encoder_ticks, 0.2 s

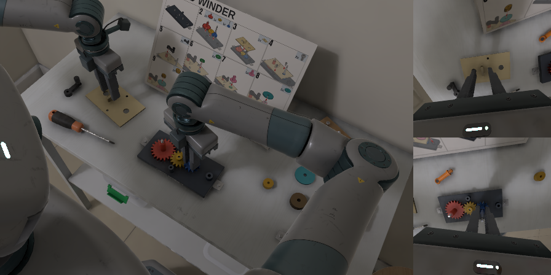R joints 72 11 -87 116 -107 98 -61, 432 45 51, 0 -1 -100, -26 -97 1, 15. L joints 74 65 -88 119 -102 82 -136, 496 366 39, 0 0 -100, -18 -98 0, 36. Torso joints 674. Base. Camera 79 -204 850, 46 27 -85, 54 -84 3
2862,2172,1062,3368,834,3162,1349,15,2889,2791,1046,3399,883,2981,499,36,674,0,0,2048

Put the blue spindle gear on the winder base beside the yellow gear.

2851,2174,1051,3363,817,3152,1345,0,2889,2791,1046,3398,883,2980,498,36,674,0,0,2048
